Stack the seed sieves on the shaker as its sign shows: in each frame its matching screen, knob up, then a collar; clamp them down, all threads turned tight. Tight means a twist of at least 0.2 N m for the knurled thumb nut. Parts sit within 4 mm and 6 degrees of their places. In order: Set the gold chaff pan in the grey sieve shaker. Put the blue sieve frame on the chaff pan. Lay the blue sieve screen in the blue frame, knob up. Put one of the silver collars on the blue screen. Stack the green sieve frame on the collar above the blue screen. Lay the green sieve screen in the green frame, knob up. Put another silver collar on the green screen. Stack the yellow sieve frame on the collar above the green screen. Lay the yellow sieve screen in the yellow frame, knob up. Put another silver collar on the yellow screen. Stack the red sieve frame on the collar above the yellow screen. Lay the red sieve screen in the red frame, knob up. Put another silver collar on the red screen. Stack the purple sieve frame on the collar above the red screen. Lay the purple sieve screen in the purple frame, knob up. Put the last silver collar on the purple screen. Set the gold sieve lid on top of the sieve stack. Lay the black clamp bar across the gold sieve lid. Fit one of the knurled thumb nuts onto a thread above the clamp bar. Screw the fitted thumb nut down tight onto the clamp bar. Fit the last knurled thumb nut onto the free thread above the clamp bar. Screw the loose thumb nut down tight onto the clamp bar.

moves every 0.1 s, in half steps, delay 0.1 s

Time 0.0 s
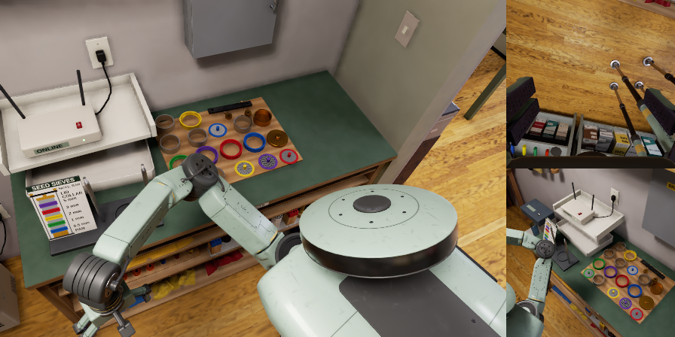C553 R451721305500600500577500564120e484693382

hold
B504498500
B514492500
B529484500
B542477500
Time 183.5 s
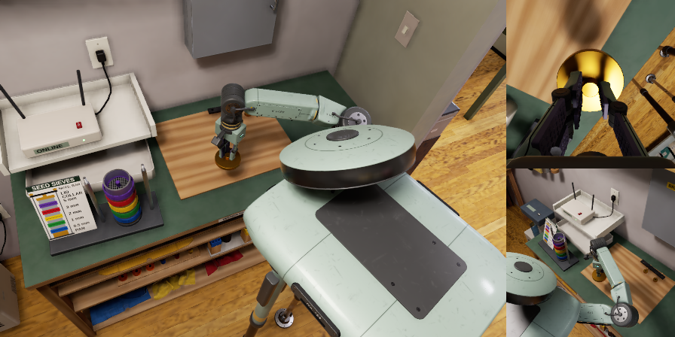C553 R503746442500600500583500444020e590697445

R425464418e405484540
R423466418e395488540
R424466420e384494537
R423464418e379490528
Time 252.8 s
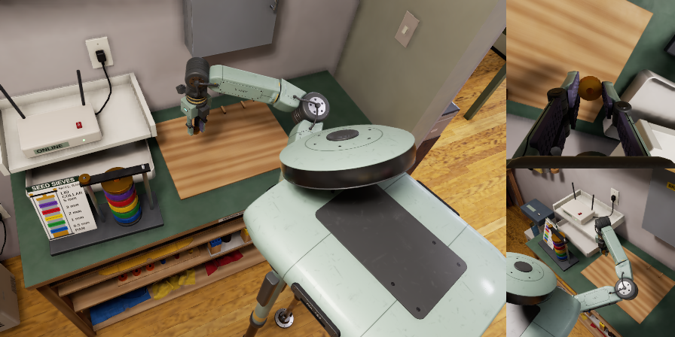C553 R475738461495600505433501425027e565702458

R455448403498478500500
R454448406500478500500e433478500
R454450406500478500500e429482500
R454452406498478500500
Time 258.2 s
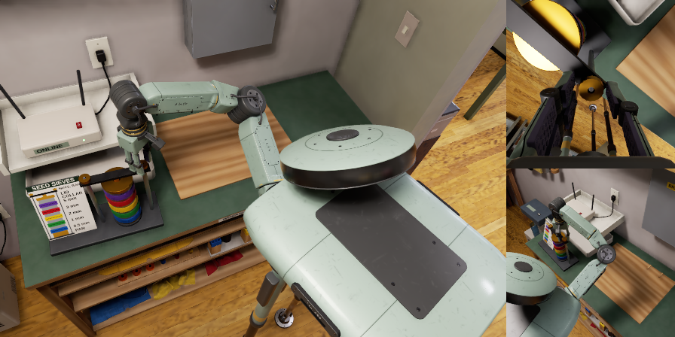C553 R444723412500600500526500597038e516698453

R500500500500394500500e484524504
R500500498500414500500
R500500500500454500500
R500500500
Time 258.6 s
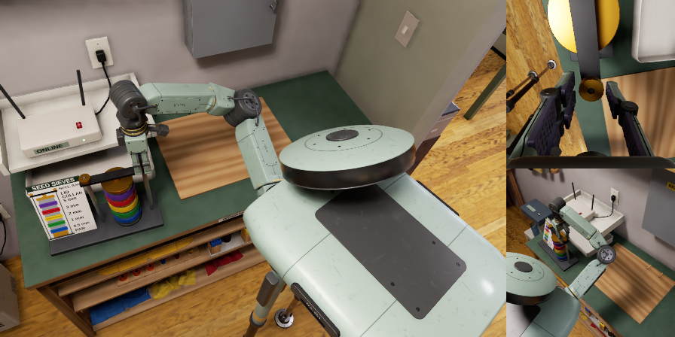C553 R444722412500600500469500595038e513702454

hold
R500500500502502500480
R500500500
hold
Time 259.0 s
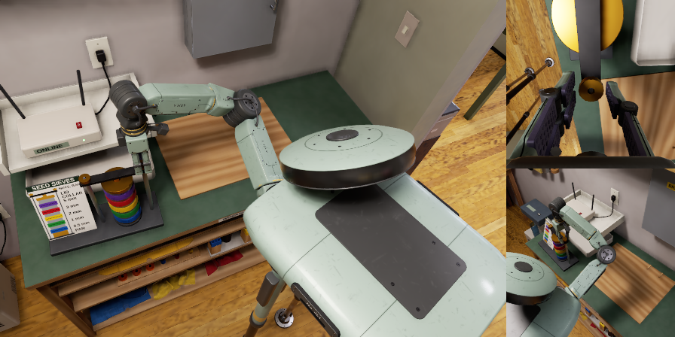C553 R444723412500600501469499595033e513702454

hold
hold
hold
hold
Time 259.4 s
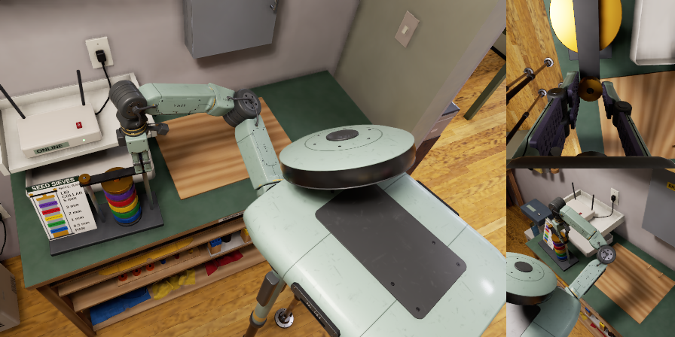C553 R444723413500600501470499595027e513702454

hold
hold
hold
hold
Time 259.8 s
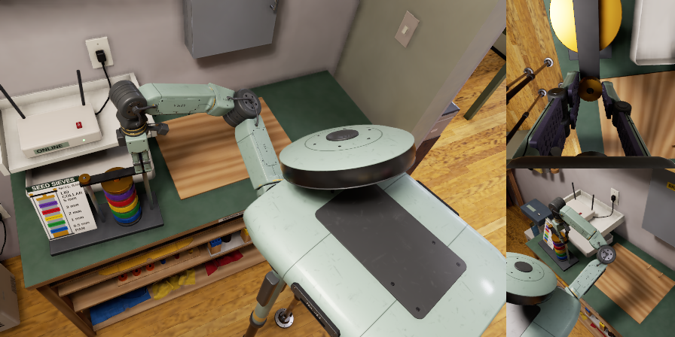C553 R444723413500600501470499595027e513702454

hold
R500500498498546500500
R500500498498592500500
R500500498500614500500
R500500498500616500500
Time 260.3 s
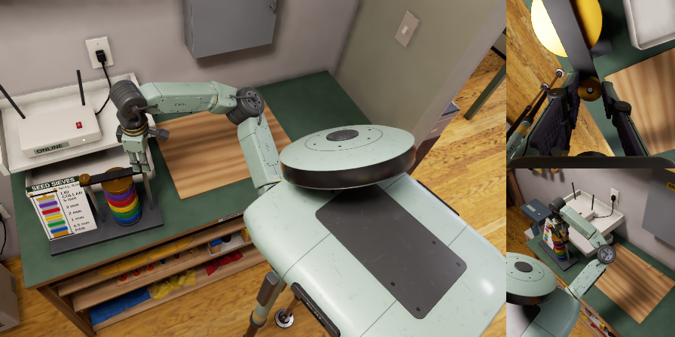C553 R444723413500600501519499598027e516697453

R500500498500618500500e532450485
R500500498500618502500
R500500498500618502500e517476491
R500500498500620500500e500502500
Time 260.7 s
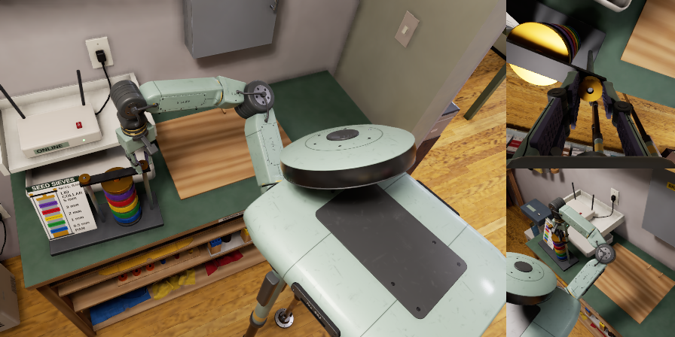C553 R444723412500600501586500551027e522688450

R498500498498616500500e498504502
R500500500498616500500e500502502
R500500500500618500500e498506502
R500500500500616500500e500502500
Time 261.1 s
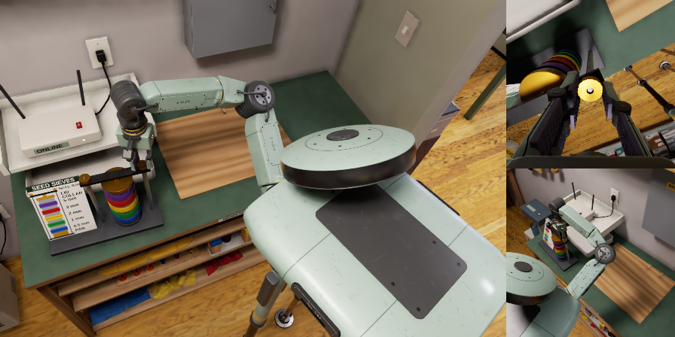C553 R444723412500600500596500472027e521689450

R500500500500618502500e502498500
R500500500500618500500e498504502
R500500500500616500500e500502502
R500500500500618500500e502498500
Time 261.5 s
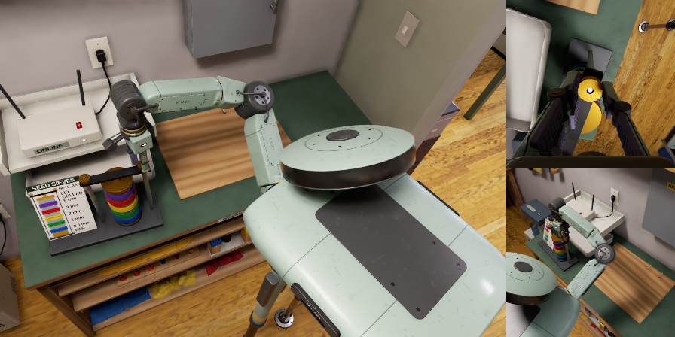C553 R444723412500600500554500416027e521689450

R500500500500618500500e504496499
R502500500500620500500e502500500
R502500500500620500500e500502502
R502500500500616500500e500502502
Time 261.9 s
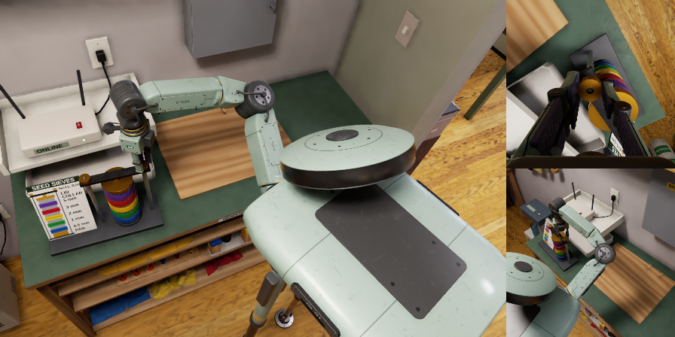C553 R444723412500600500474500404027e521689450

R502500500500616500500e500500500
R502500500500618500500e500500500
R502500500500618500500e500502500
R502500498500618500500e500500500
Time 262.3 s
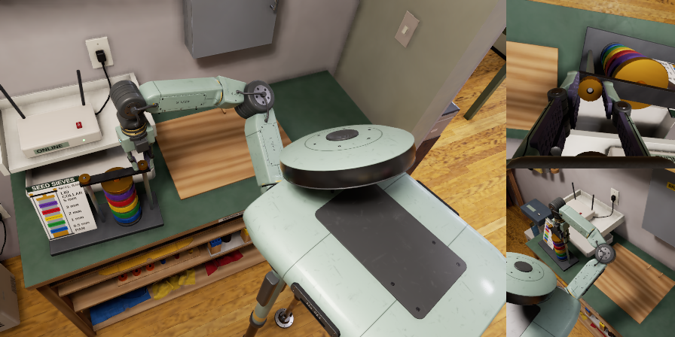C553 R444723413500600500411500454027e521689450

R502500498500616500500e500502500
R502500498500618500500
R502500498498618500500e507488495
R502500498500612500500e509486495
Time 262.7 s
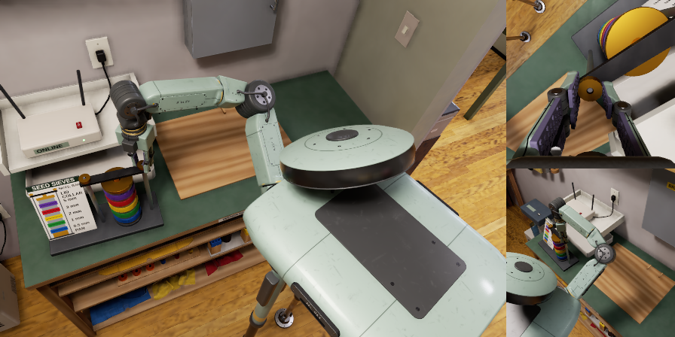C553 R444723413500600501410500544027e523687449

R502500498500572500500
R502500498500528500500
hold
hold
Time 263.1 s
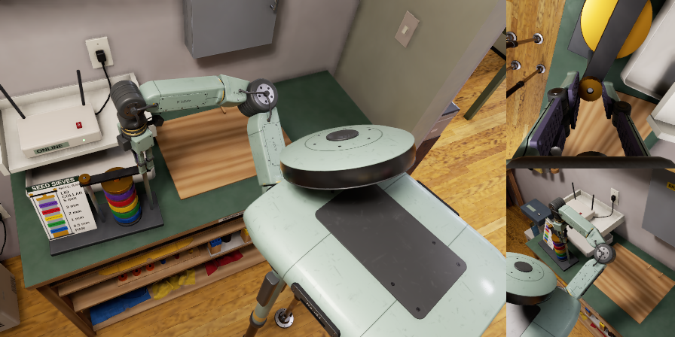C553 R444723413500600501429500570027e523686448

R500500498500498500511
hold
hold
hold
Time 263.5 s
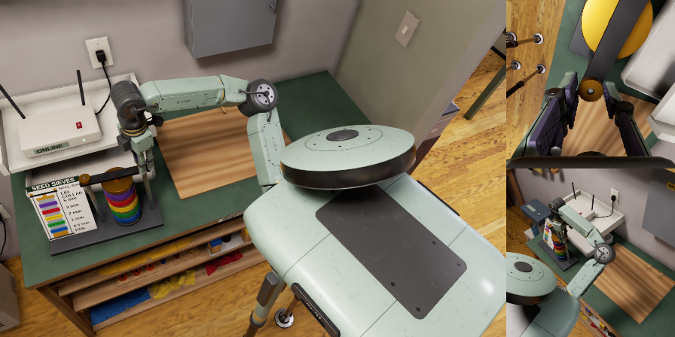C553 R444723412500600501429500570035e523686448

R500500500500492500500
R500500500500456500500
R500500500500418500500
R500500500500394500500e473550522
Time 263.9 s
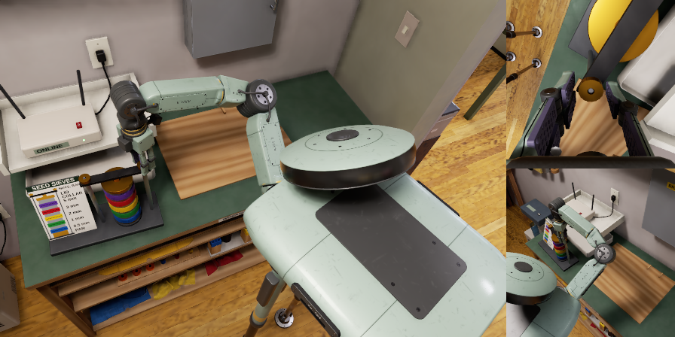C553 R444723412500600501416500555038e523687449

R500500500500390500500
R500502500500390500500
R500502500500390500500e489520506
R500500500500388500500
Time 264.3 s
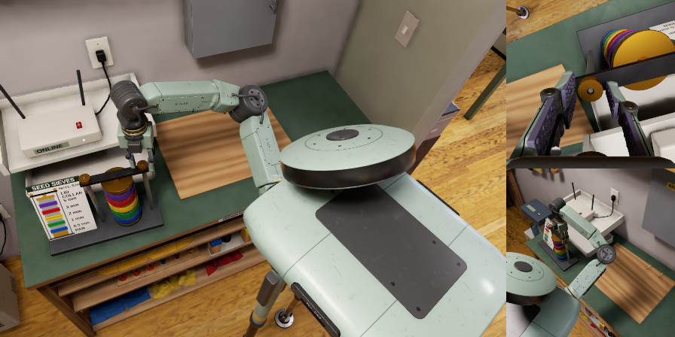C553 R444723412500600500404500470038e517697453

R500500500502390500500e496502499
R500500500500388500500e500500500
R502500500500390500500e502494498
R500500500500390500500e502496500
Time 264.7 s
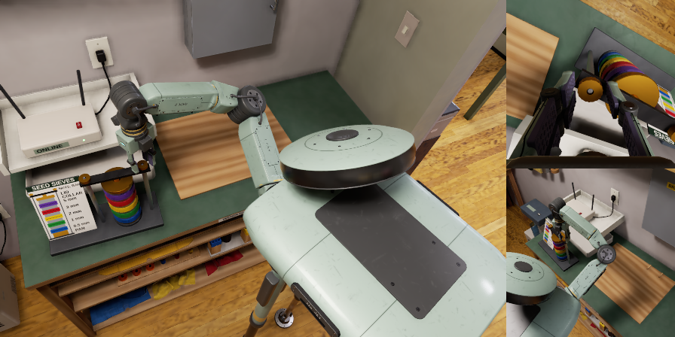C553 R444723412500600500452500412038e516698453

R500500500500388500500e500500500
R500500500500390500500e504494497
R500500500500388500500
R500500500502388500500e500500500
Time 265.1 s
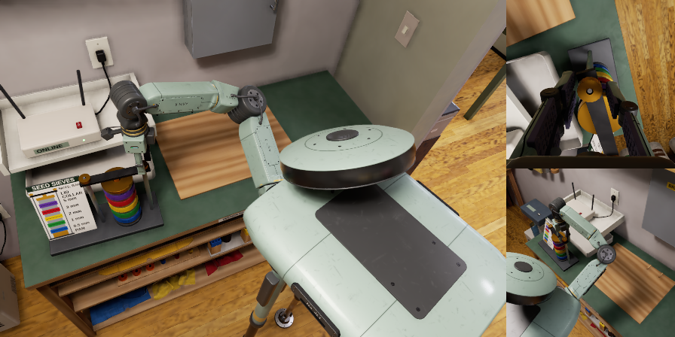C553 R444723412500600500528500404038e516698453

R500500500500388500500e498500500
R500500500500388500500e504494499
R500500500500390500500e504496499
R500500500500388500500e500500500
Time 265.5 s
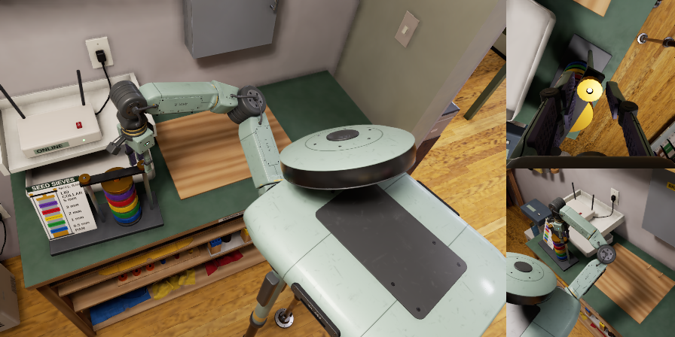C553 R444723412500600500588500453038e516697453

R500500500500390500500e498502500
R500500500500390500500e498506502
R500500500500388500500e502496500
R500500500500388500500e500500500
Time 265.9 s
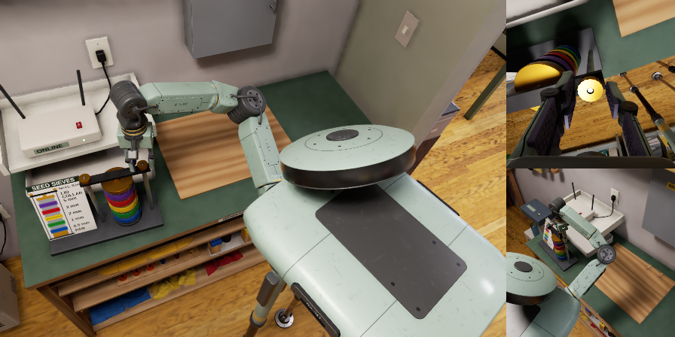C553 R444723412500600500598500518038e516698453

R500500500500388500500e502498500
R500500500500388500500e504496499
R500500500500390500500e500500500
R500500500500388500500e498502500
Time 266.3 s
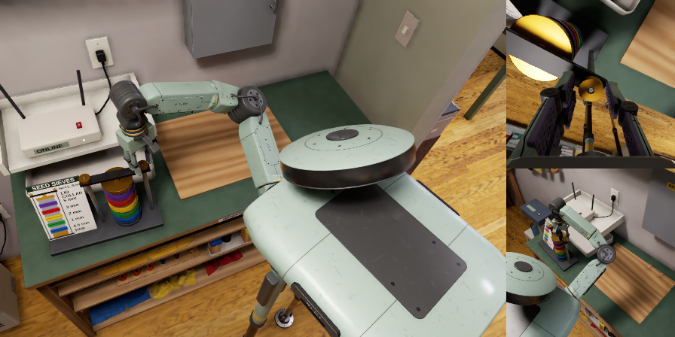C553 R444723412500600500557500582038e516697453

R500500500500390500500e494508501
R500500500500388500500
R500500500500394500500
R498500500500432500500
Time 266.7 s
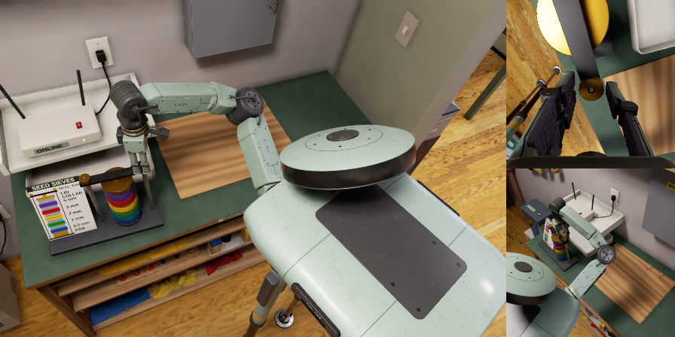C553 R444723412500600500474500597038e513702454

hold
hold
R500502500500500500480
R500502500
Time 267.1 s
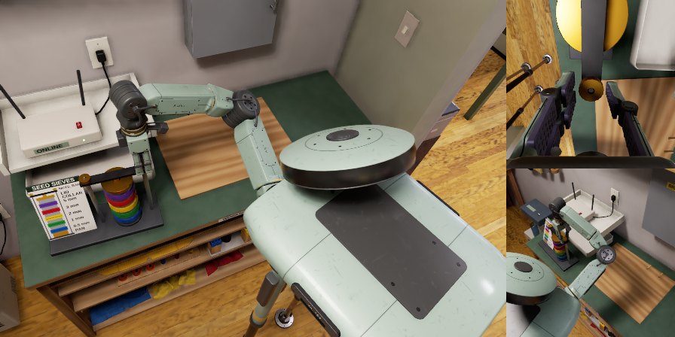C553 R444723412500600500462500593038e512703454

hold
hold
hold
hold
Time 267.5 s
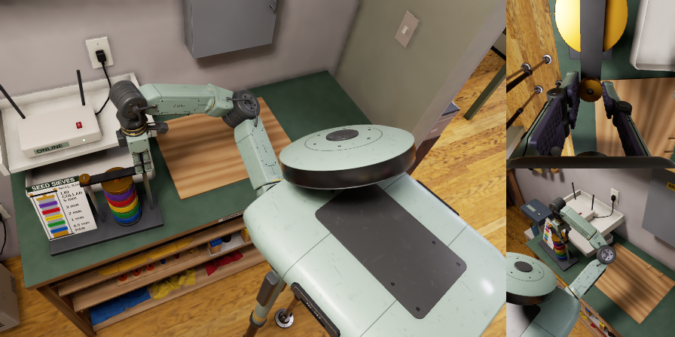C553 R444723413500600500462500593027e513703454

hold
hold
R502498498500508500500
R502498498500544500500e516476496
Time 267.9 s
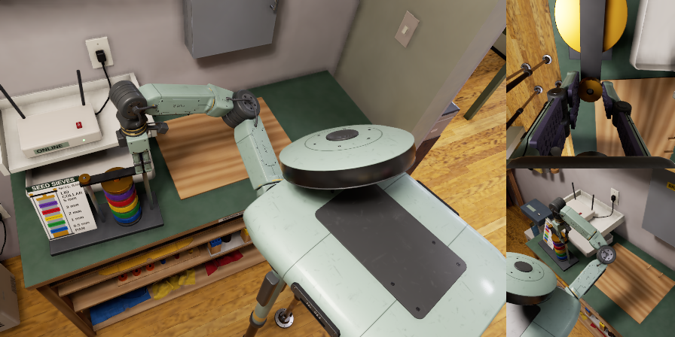C553 R444723413500600500464500593027e513703454

R502498498500584500500
R502498498500608500500
R502498498500614500500
R502498498500614500500
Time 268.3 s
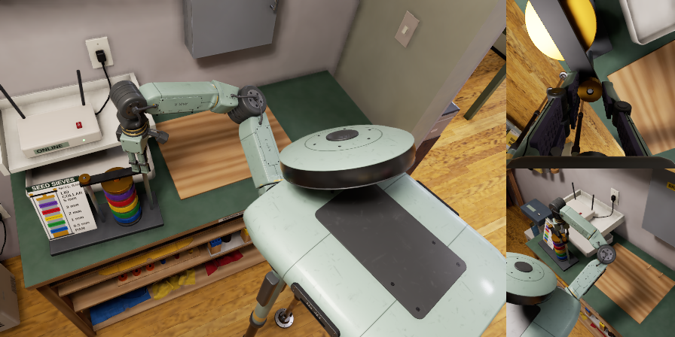C553 R444723413500600500530500596027e518695452

R500498498500614500500
R500498498500616500500e515472490
R500498498500612500500e504492497
R500498498500614500500e502494498
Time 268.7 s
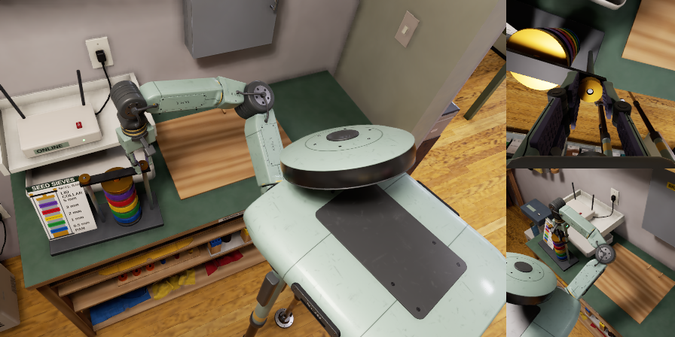C553 R444723413500600500584500554027e521690450

R500498498500612500500e500500500
R500498498500612500500e502496498
R500498498500612500500e502498500
R500498498500612500500e500500500
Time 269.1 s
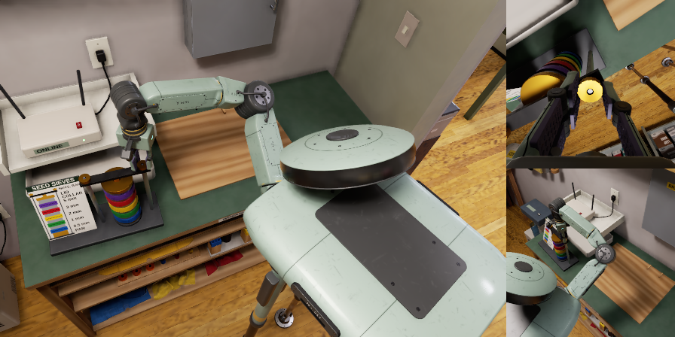C553 R444723412500600500597500478027e521689450

R500498498500614500500e498502500
R500498498500614500500e498504502
R500500500500612500500e498504502
R500500500500612502500e504496497
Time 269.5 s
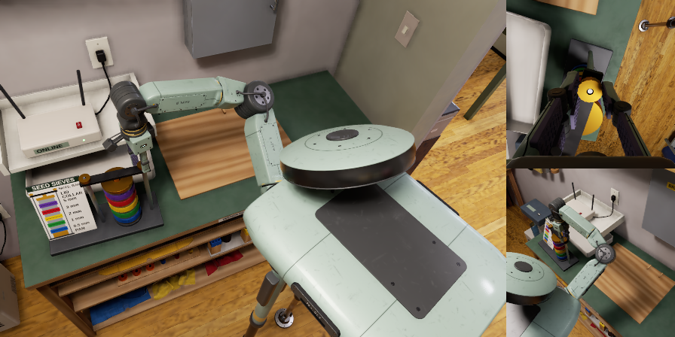C553 R444723412500600500544500410027e521690450

R500500500500614500500e502498500
R500500500500612500500e502496498
R500500500500612500500e500498500
R500500500500612500500e496506503
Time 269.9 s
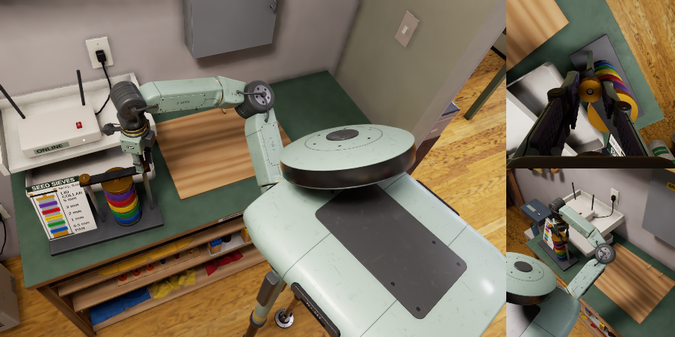C553 R444723412500600500466500406027e521689450

R500500500500612500500e498504502
R500500500500614500500e502500500
R500500500500614500500e502500500
R502500500500612500500e504496499
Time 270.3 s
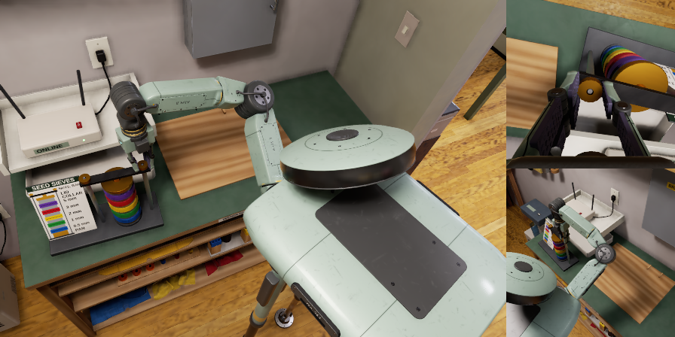C553 R444723412500600500409500458027e521690450

R502500500500614500500e502500500
R502500500500612500500e504496499
R502500500500610500500e502498500
R502500500500612500500
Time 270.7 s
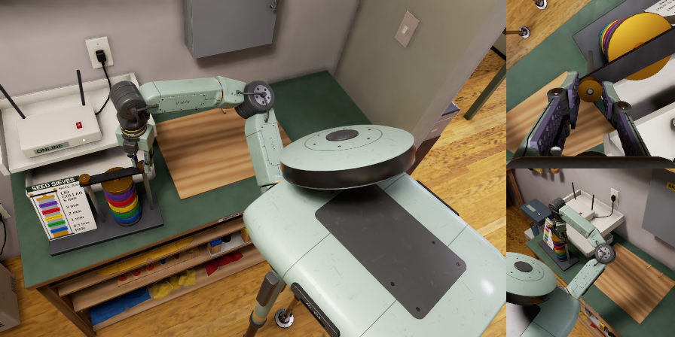C553 R444723412500600500404500527027e521689450

R502500500500606500500e520468485
R502500498500570500500
hold
R502498498500504500500
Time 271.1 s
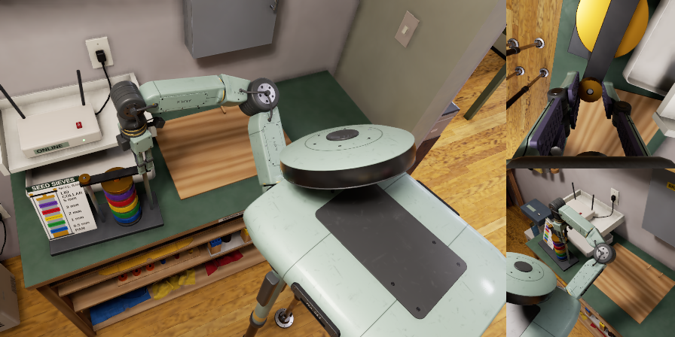C553 R444723413500600500436500577027e524684448

hold
R502498498500500500511
hold
hold
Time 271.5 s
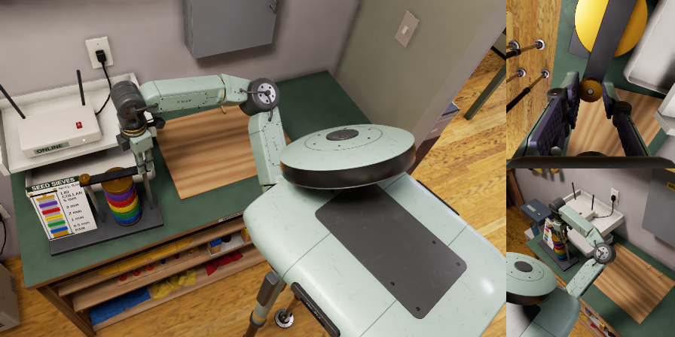C553 R444723412500600500436500577032e524684447

hold
R500502502500492500500
R500502502500456500500
R500500500500414500500
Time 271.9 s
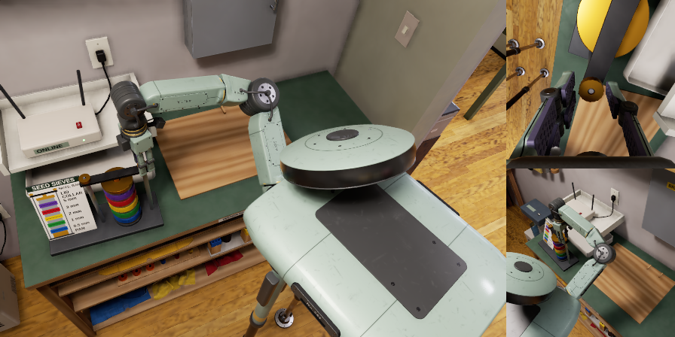C553 R444723412500600500428500569038e524685448

R500500500500392500500e471550522
R500500500500388500500
R500502500500388500500
R500500500500388500500
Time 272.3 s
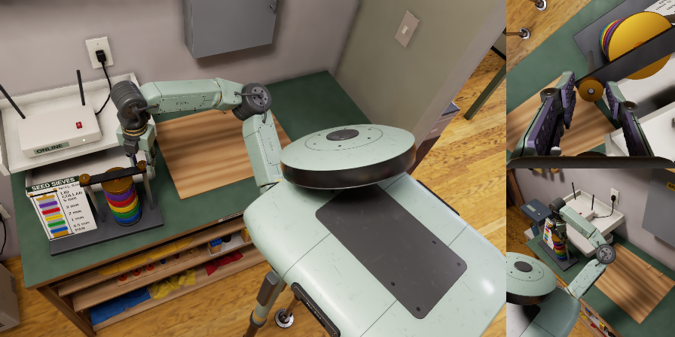C553 R444723412500600500400500498038e518695452

R500500500500388500500e486520504
R500500500500386500500e498500498
R500500500502388500500e500498498
R500498500500386500500e498500500
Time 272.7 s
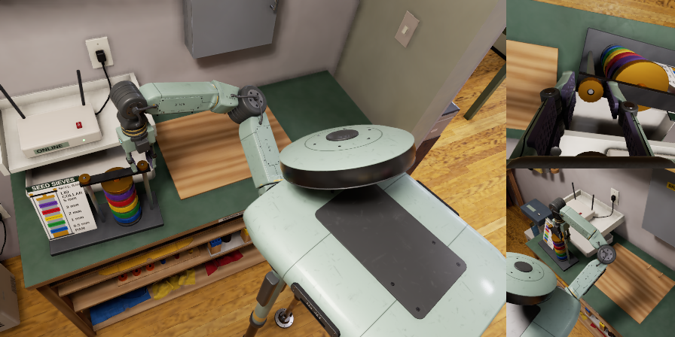C553 R444723412500600500431500428038e517698453

R500500500500388500500e496506503
R500500500500388500500e502498500
R500500500500388500500e500500500
R500500500500388500500e502498500
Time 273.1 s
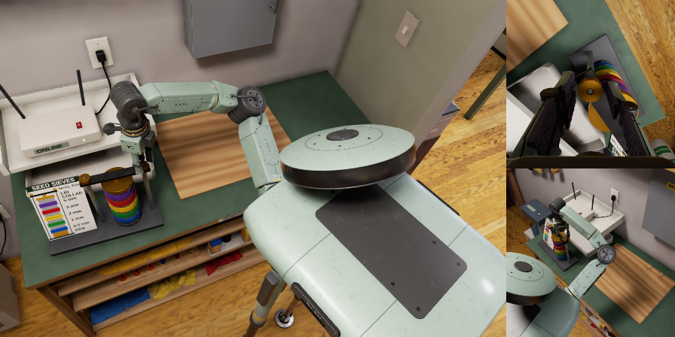C553 R444723412500600500503500400038e516698453

R500500500500388500500e504496499
R500500500500390500500e500500500
R500498500500386500500e504496499
R500500500500386500500e496506501
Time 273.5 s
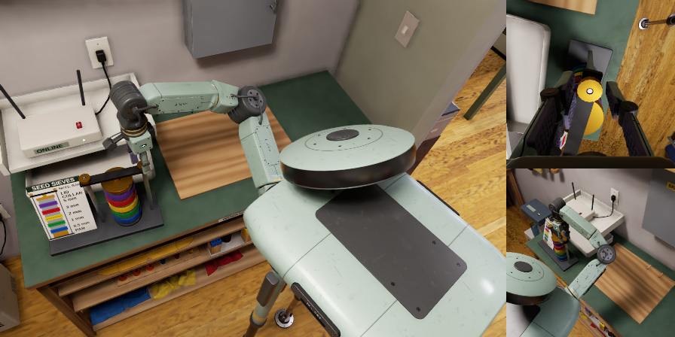C553 R444723412500600500573500432038e516697453

R500500500500386500500e500502500
R500500500500388500500e498504500
R500500500500386500500e502496500
R500500500500388500500e502496500
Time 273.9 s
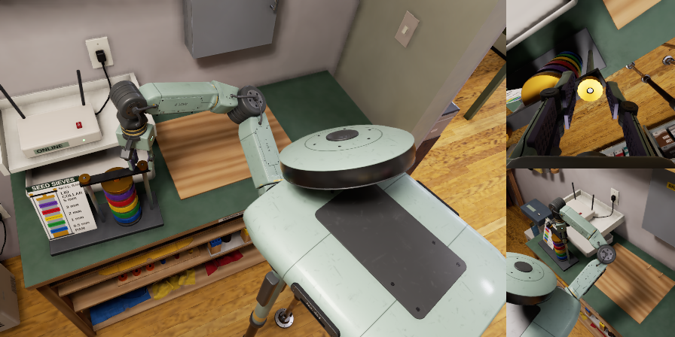C553 R444723412500600500600500505038e516698453

R500500500500390500500e500500500
R500500500500390500500e504496499
R500500500500386500500e496506501
R500498500500388500500e498500500
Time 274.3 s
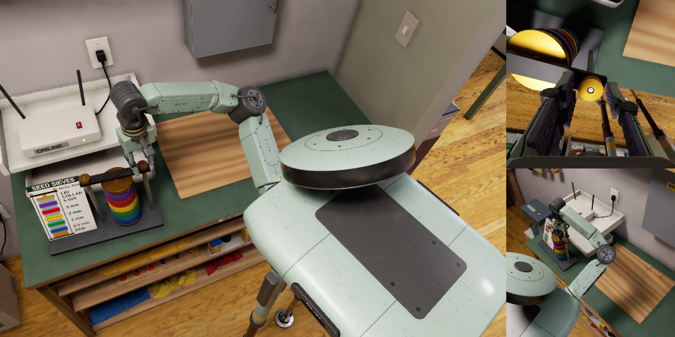C553 R444723412500600500567500574038e516698453

R500500500500388500500e498504500
R500500500500386500500e502498500
R500500500500386500500
R498500500500394500500e481526505
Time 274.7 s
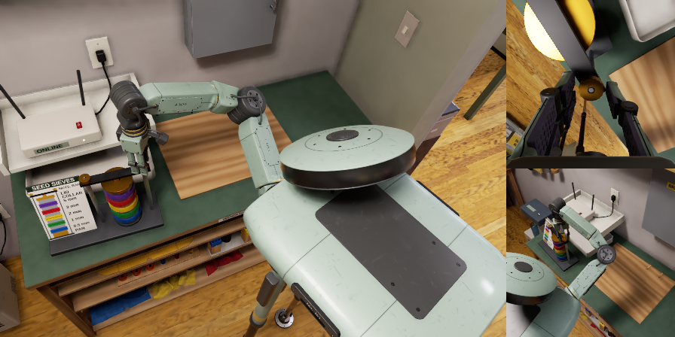C553 R444723412500600500494500600038e515699453

R498500500500430500500
R500500500
hold
R500500500500500500480
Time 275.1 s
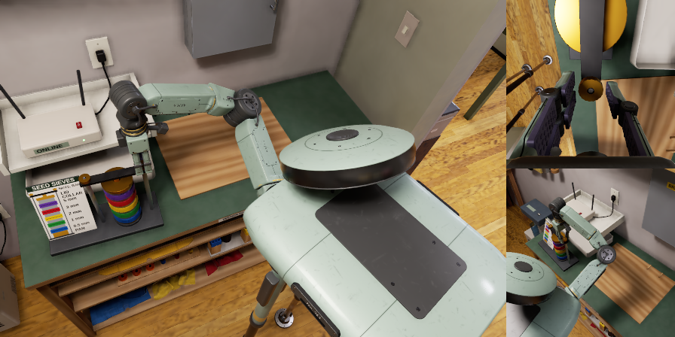C553 R444723412500600500464500593038e513702454

R500500500
hold
hold
hold
